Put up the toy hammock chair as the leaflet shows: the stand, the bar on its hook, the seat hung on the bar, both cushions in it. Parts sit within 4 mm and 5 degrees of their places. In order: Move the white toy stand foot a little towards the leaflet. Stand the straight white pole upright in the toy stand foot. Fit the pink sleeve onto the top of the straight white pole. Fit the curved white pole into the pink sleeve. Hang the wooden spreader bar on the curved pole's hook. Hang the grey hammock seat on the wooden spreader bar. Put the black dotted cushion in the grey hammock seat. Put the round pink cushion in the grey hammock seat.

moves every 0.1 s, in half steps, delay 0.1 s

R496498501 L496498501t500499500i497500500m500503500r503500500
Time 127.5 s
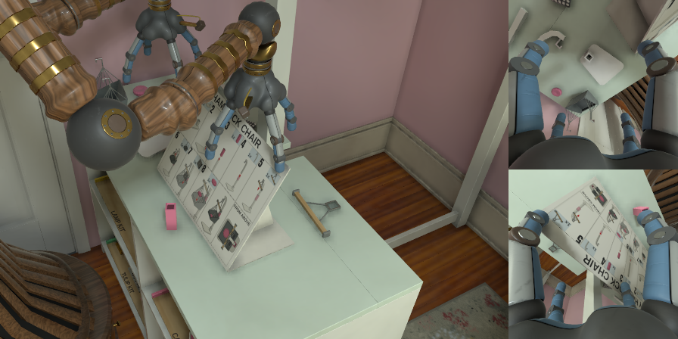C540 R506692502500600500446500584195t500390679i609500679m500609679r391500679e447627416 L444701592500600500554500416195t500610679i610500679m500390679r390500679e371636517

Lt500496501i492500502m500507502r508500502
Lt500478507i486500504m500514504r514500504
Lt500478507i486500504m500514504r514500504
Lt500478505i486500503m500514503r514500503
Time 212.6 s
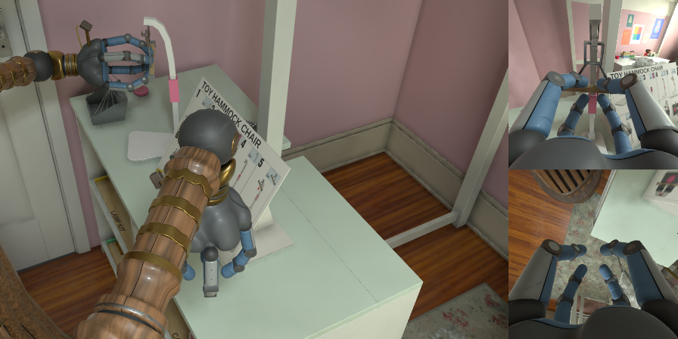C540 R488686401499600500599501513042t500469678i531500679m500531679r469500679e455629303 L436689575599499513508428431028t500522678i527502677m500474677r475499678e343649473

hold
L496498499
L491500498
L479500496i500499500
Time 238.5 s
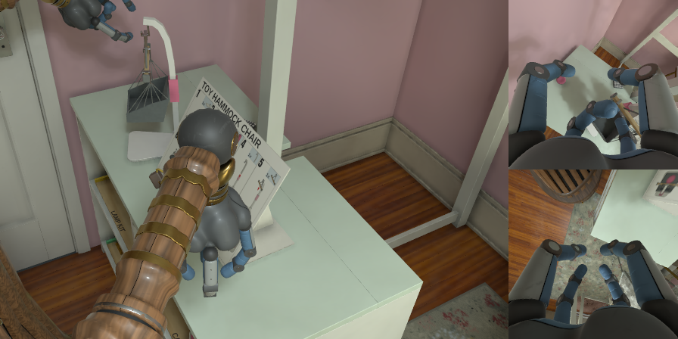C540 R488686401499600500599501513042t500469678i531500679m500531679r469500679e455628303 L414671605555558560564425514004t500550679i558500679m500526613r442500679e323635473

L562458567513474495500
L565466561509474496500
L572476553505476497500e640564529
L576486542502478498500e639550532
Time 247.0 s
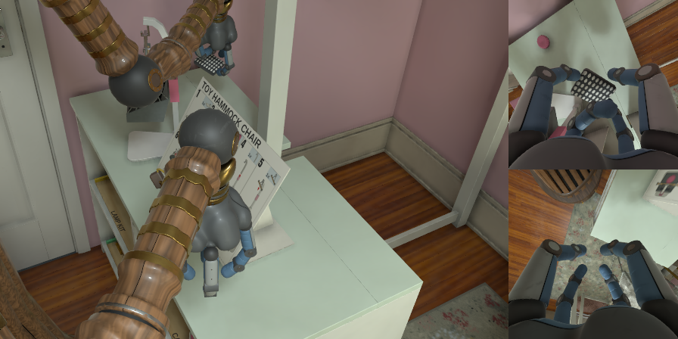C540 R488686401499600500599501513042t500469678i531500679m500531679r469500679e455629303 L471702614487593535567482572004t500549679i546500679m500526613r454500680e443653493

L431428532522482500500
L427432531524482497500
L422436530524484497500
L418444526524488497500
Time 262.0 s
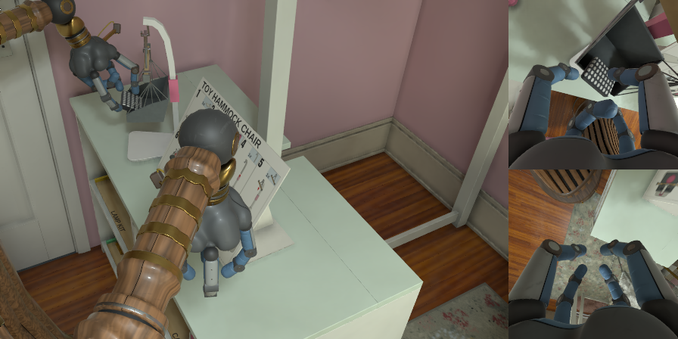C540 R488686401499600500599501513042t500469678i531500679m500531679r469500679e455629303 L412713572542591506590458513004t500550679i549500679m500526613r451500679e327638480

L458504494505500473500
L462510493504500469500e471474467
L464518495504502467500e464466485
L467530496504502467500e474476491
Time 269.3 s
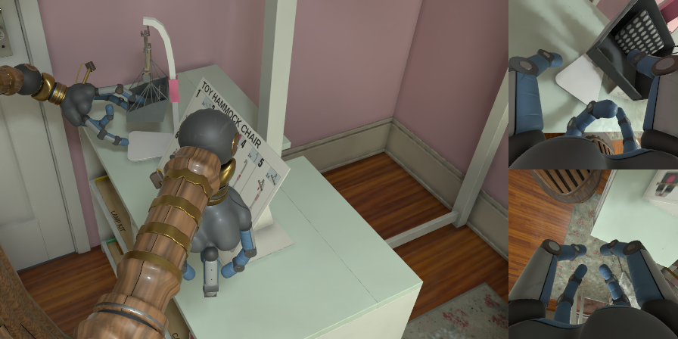C540 R488686401499600500599501513042t500469678i531500679m500531679r469500679e455629303 L412734572582556512555417507046t500591679i584500679m500526613r416500679e331642478

L435450490498502513500
L447458492498502511500e449456492
L464470495497500507500e465466497
L481484498498500502500
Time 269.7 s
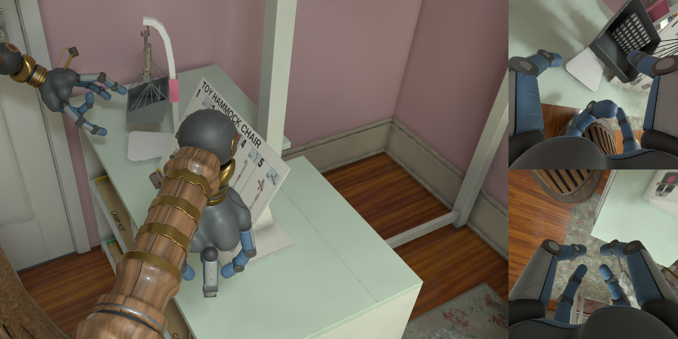C540 R488686401499600500599501513042t500469678i531500679m500531679r469500679e455629303 L401726570577563510562422508046t500591679i584500679m500526613r416500679e320633475

hold
hold
hold
Lt500482500i486500500r513500500
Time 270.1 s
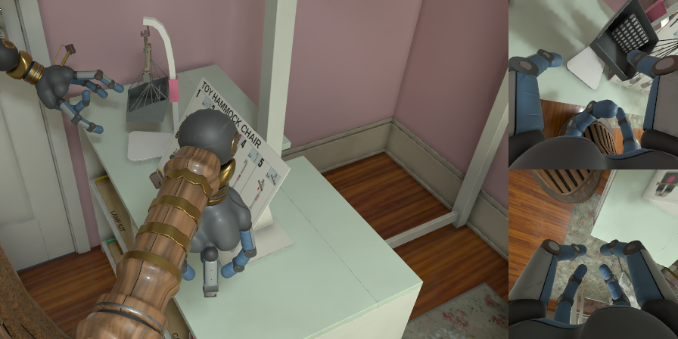C540 R488686401499600500599501513042t500469678i531500679m500531679r469500679e455628303 L400725570577563510562422508046t500591679i584500679m500526613r416500679e320632475

Lt500475501r514500501
Lt500479501i486500500r514500500
Lt500484501i489500500r513500500
Lt500485501i490500501r512500500
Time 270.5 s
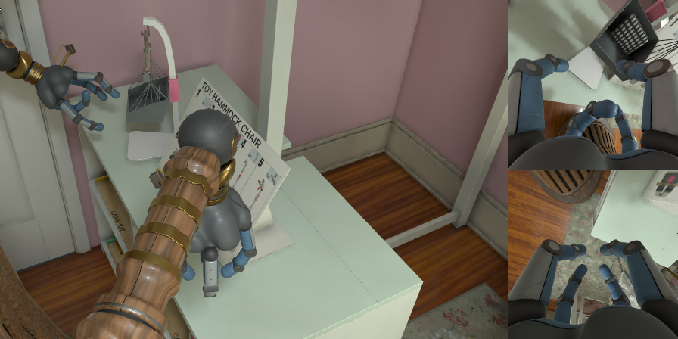C540 R488686401499600500599501513042t500469678i531500679m500531679r469500679e455628303 L400725570577563510562422508022t500567680i570500679m500526613r430500680e320632475

Lt500485501i490500501r511500500
Lt500485500i491500501r511500500
Lt500484499i490500500r510500500
Lt500487498i490500499r510500499
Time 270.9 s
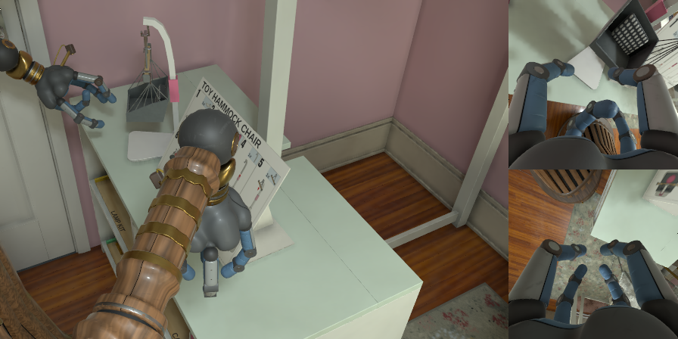C540 R488686401499600500599501513042t500469678i531500679m500531679r469500679e455628303 L400725570577563510562422508000t500545680i557500680m500526613r446500680e320632475

Li490500499r507500499
hold
hold
L494502511501494504500i499500500
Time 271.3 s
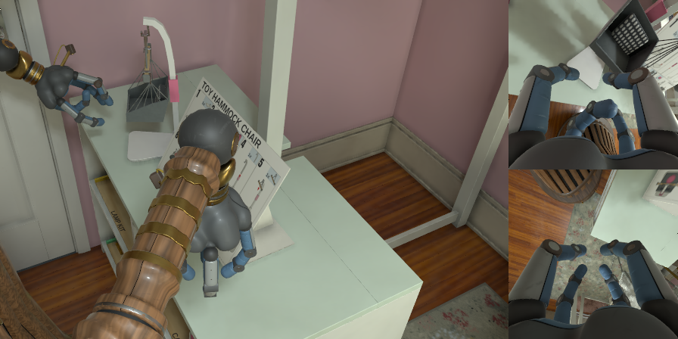C540 R488686401499600500599501513042t500469678i531500679m500531679r469500679e455628303 L400725570577563510562422508000t500538679i548500679m500526613r452500679e320632475

L491504526501488506500
L489508545502482508500
L487512566500474510500
L489514580500468512500
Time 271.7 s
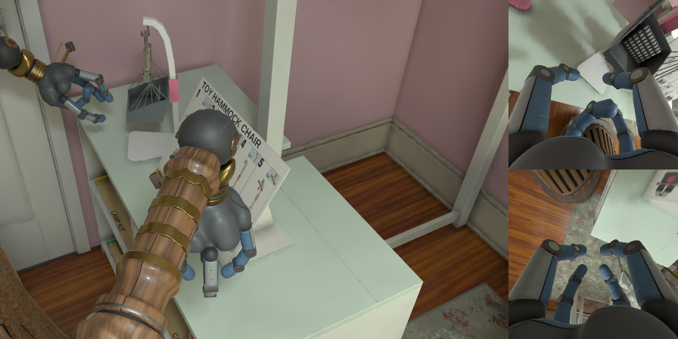C540 R488686401499600500599501513042t500469678i531500679m500531679r469500679e455628303 L398727580571567520565426517000t500537679i547500679m500526613r452500679e321633477

L493516587500466510500
L499518590500464508500e520518537
L504520593499460506500e530524537
L511522598500456502500e547536533
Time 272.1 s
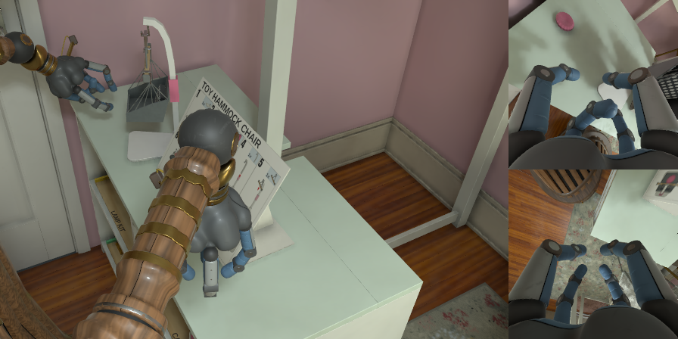C540 R488686401499600500599501513042t500469678i531500679m500531679r469500679e455629303 L398732601559572537562430535000t500537679i547500679m500526613r452500679e326637486

L518524600502454500500
L528524600504454499500
L535524597505452497500
L537522586507454495500
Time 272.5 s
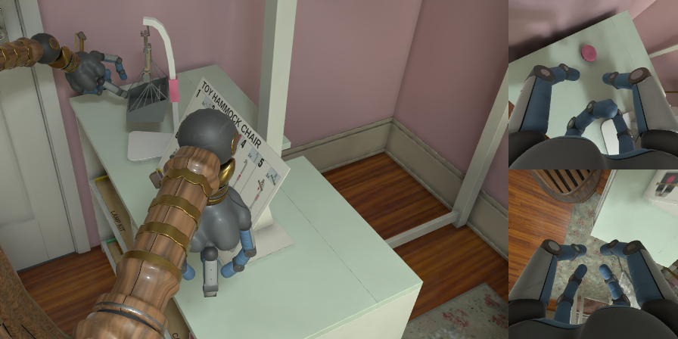C540 R488686401499600500599501513042t500469678i531500679m500531679r469500679e455629303 L402736621548570553549429551000t500537679i547500679m500526613r452500679e338645491

L539518572509460494500
L528512549507472496500
L516508529505482497500
L504504511504490499500
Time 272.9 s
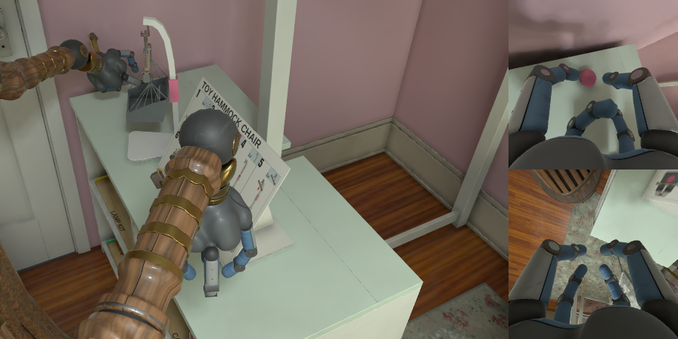C540 R488686401499600500599501514042t500469678i531500679m500531679r469500679e455629303 L409740636536566565532425558000t500537679i547500679m500526613r452500679e361656494

hold
L498496498
L500498500500498500500
hold
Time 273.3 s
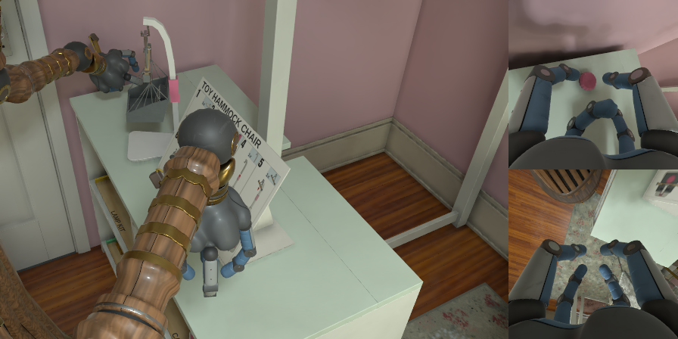C540 R488686401499600500599501513042t500469678i531500679m500531679r469500679e455629303 L409740637534566567530424558000t500537679i547500679m500526613r452500679e366658494

L500498498
hold
L498500498
L501510504
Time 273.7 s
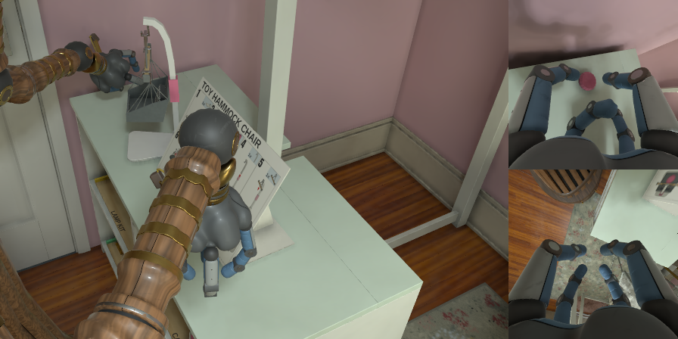C540 R488686401499600500599501513042t500469678i531500679m500531679r469500679e455629303 L409741637534566567530425558000t500537679i547500679m500526613r452500679e366658494

L504522507
L507534513
L507540517
L507540517
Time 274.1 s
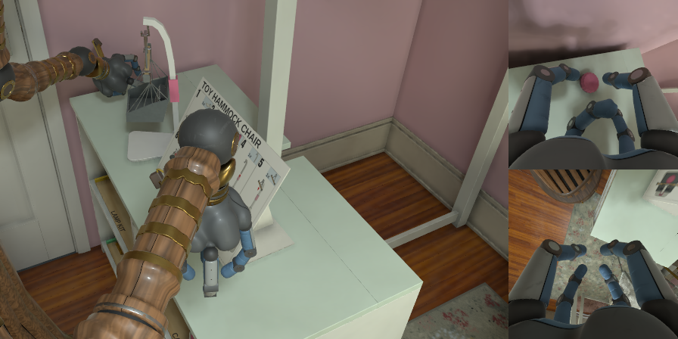C540 R488686401499600500599501513042t500469678i531500679m500531679r469500679e455629303 L411748640534566567530425559000t500537679i547500679m500526613r452500679e366657501

L505534513
L504524509
L502516508
L501508504
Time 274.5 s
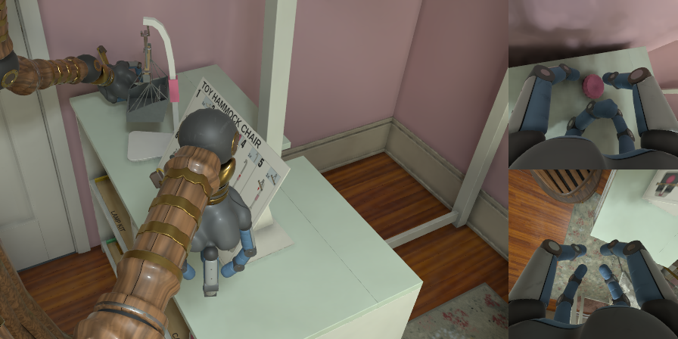C540 R488686401499600500599501513042t500469678i531500679m500531679r469500679e455629303 L412754643534566567530425558000t500537679i547500679m500526613r452500679e366655508

hold
L498498498
hold
Li496500501r504500501
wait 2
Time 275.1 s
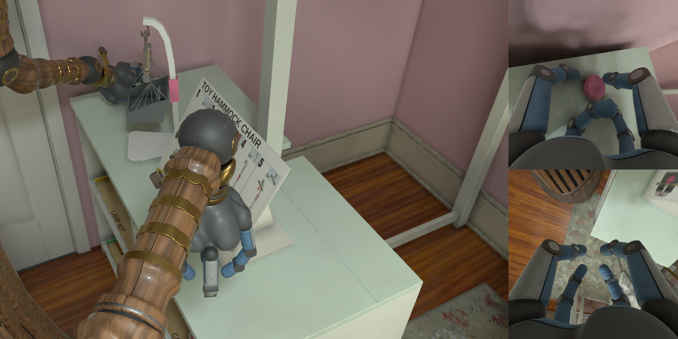C540 R488686401499600500599501513042t500469678i531500679m500531679r469500679e455629303 L413755643534566567530425558000t500537679i546500680m500526613r454500679e366654510

Li496500501r504500501
Li496500501r504500501
Li496500501
Li495500500r505500500
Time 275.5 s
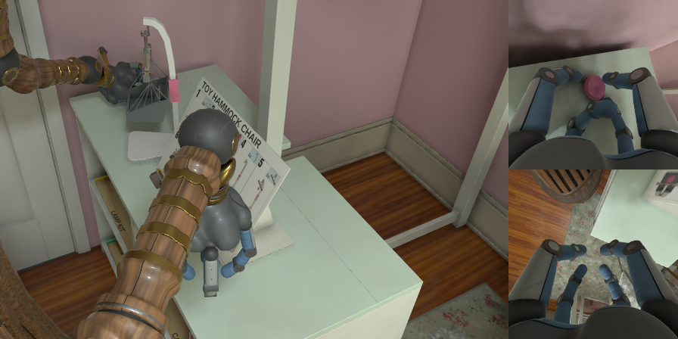C540 R488686401499600500599501513042t500469678i531500679m500531679r469500679e455629303 L412755643534566567530425558000t500537679i541500681m500526613r458500681e366654510

Li494500499r506500499
Li493500499r506500499
Li493500499r506500499
Li494500499r506500499
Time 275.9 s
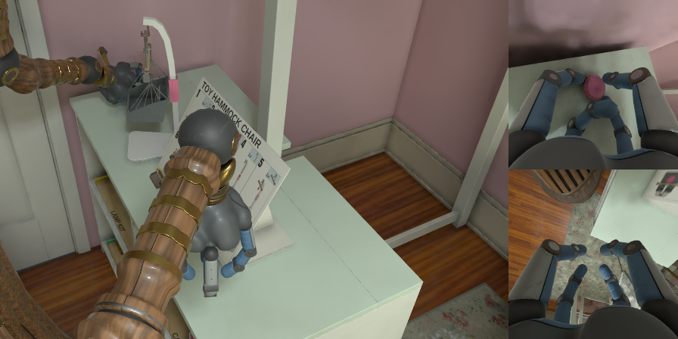C540 R488686401499600500599501513042t500469678i531500679m500531679r469500679e455629303 L413755643534566567530425558000t500537679i535500680m500526613r464500680e366654510

Li496500499r505500499
Li494500498r506499499
L498496498i492500497r507499498
L498488498i491500497r508499498
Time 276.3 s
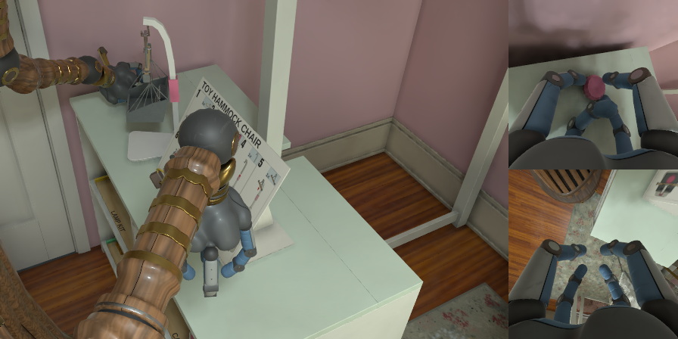C540 R488686401499600500599501513042t500469678i531500679m500531679r469500679e455629303 L412755643534566567530425558000t500537679i532500680m500526613r467500680e366654510

L500478498r509499497
L500466498i492499497r509500497
L498458498r509501497
L496462499
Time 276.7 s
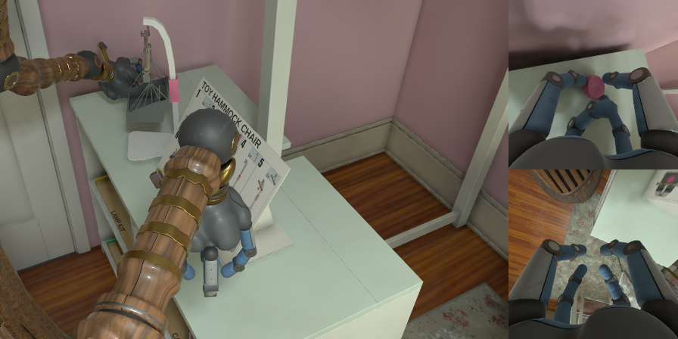C540 R488686401499600500599501513042t500469678i531500679m500531679r469500679e455629303 L413749643534566567530425558000t500537679i532500680m500526613r467499680e367655506

L498472498
hold
L500494500
hold
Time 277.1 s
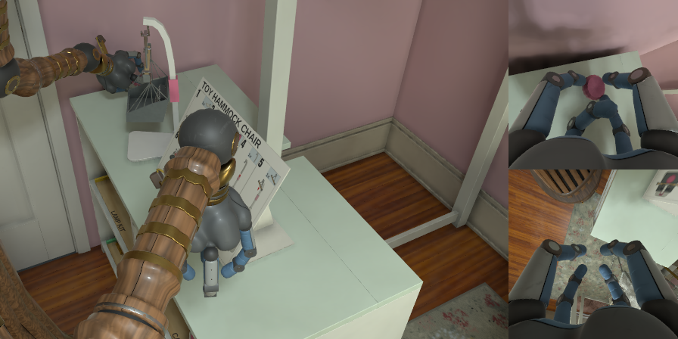C540 R488686401499600500599501513042t500469678i531500679m500531679r469500679e455629303 L412745643534566567530425559000t500537679i532499680m500526613r467500681e368657502

hold
L498488490498504502500
L494476481497508507500
L490458469496512513500e491504467
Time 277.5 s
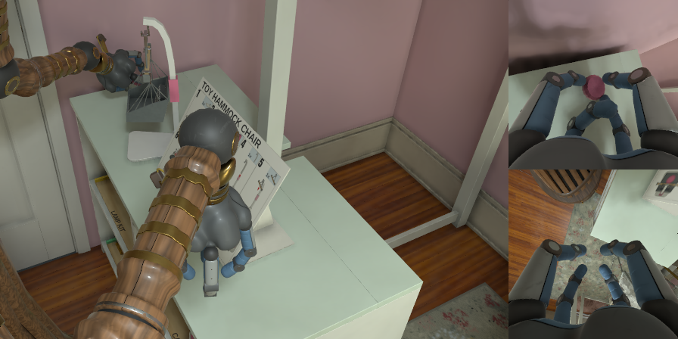C540 R488686401499600500599501513042t500469678i531500679m500531679r469500679e455629303 L412742641534567566533426558000t500537679i532499680m500526613r467500681e367657500

L490444457493516518500
L486436450489518518500
L483432446487520517500e455490476
L482432442485524517500e434480487
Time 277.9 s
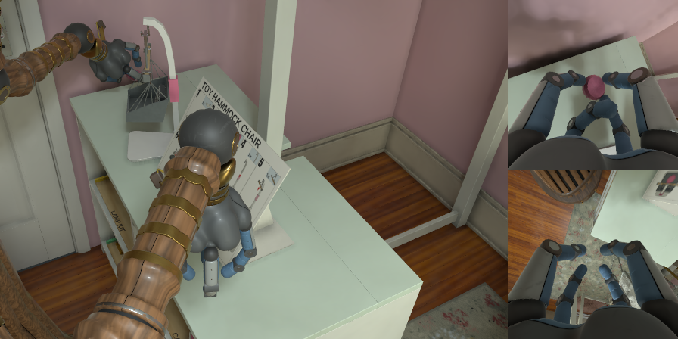C540 R488686401499600500599501513042t500469678i531500679m500531679r469500679e455629303 L410731632533574558548434557000t500537679i532499680m500526613r467500681e365658493

L482434438483526516500e428474496
L483436436482526512500e427468500
L483440434482526510500e429466504
L486444431483528507500e431464503
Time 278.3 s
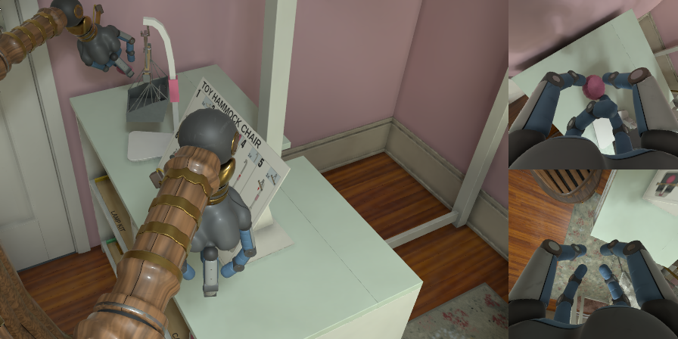C540 R488686401499600500599501513042t500469678i531500679m500531679r469500679e455629303 L406716617533585542567448553000t500537679i532499680m500526613r467500681e347651490

L488450427485528505500e435464501
L487456425487530505500e438464496
L489464423486530503500e443464491
L490472420488530502500e449464488
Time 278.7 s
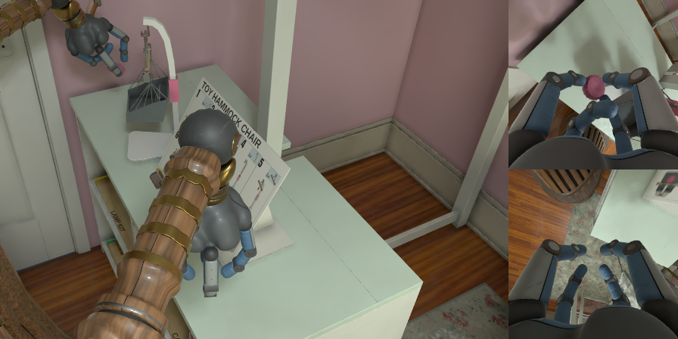C540 R488686401499600500599501513042t500469678i531500679m500531679r469500679e455629303 L404707600536589526579456542000t500537679i532499680m500526613r467500681e334643487

L493478422492530502500e452466483
L501486420492530502500e458470484
L507494421492530502500e465472487
L516506426494530501500e474478491
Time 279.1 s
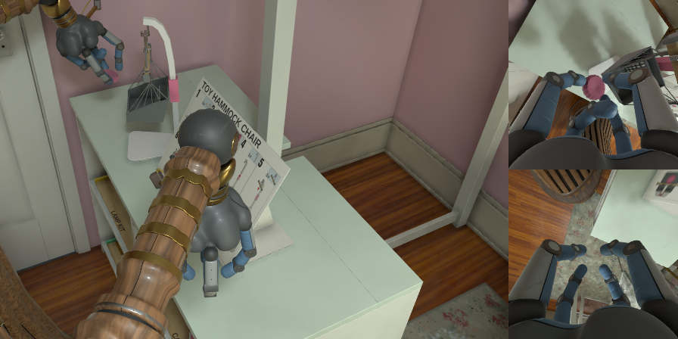C540 R488686401499600500599501513042t500469678i531500679m500531679r469500679e455629303 L404704583539591514587459526000t500537679i532499680m500526613r467500681e325637483

L522514435496526501500e481484496
L519516453496520501500
L515512471498514500500
L505506485498508500500
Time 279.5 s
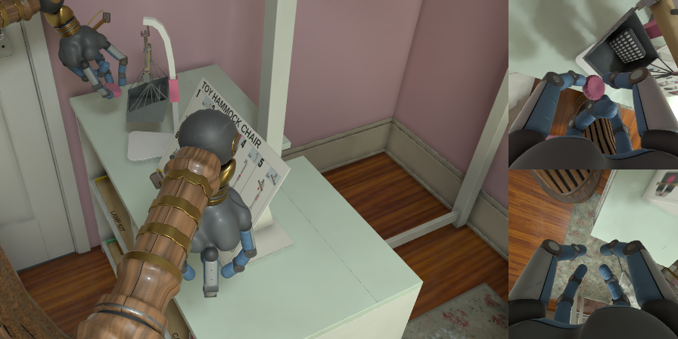C540 R488686401499600500599501513042t500469678i531500679m500531679r469500679e455629303 L409707572539592507591460513000t500537679i532499680m500526613r467500681e322635482

hold
hold
L498500500
hold
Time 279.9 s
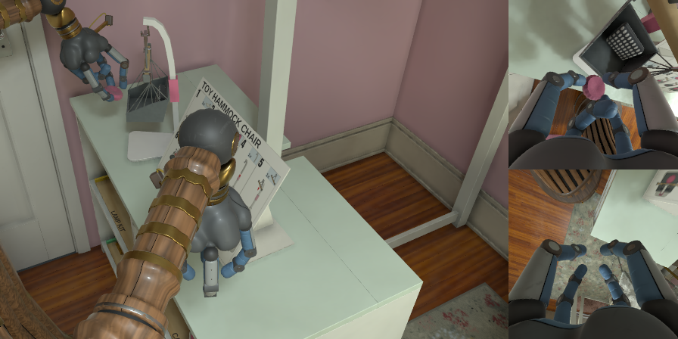C540 R488686401499600500599501513042t500469678i531500679m500531679r469500679e455629303 L409707571539592506591461512000t500537679i532499680m500526613r467500681e322634482

hold
L504502499
L513506502
L523512504
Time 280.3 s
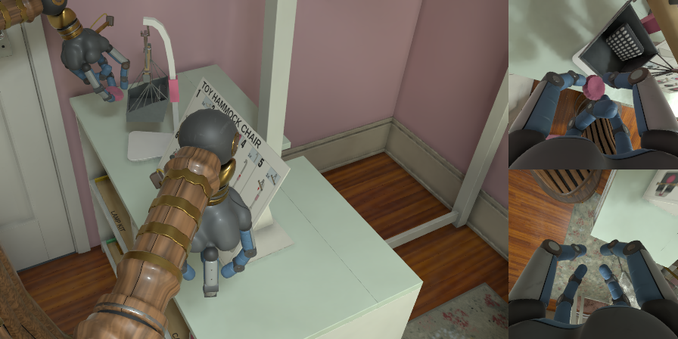C540 R488686401499600500599501513042t500469678i531500679m500531679r469500679e455629303 L410708571539592505591461512000t500537679i532499680m500526613r467500681e323635482

L529516504
L531518504500498498500
L527518505
L523516502
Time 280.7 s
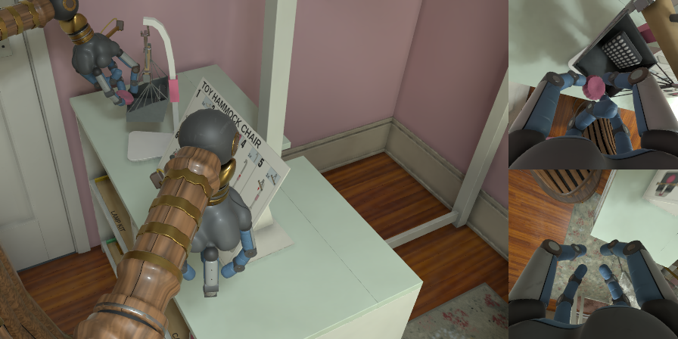C540 R488686401499600500599501513042t500469678i531500679m500531679r469500679e455629303 L418712573540592505591460513000t500537679i532499680m500526613r467500681e328639485

L516514501
L510512500e505502507
L504506499
L500502500
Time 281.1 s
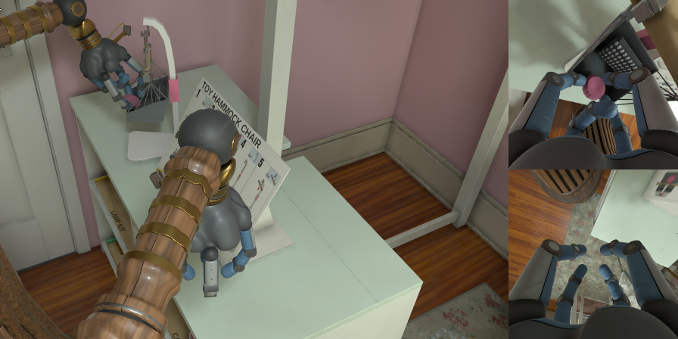C540 R488686401499600500599501513042t500469678i531500679m500531679r469500679e455629303 L420715573540592505591460513000t500537679i532499680m500526613r467500681e330640487

hold
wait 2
Li505500500r495500500
Li504500500r496500500
Li504500500
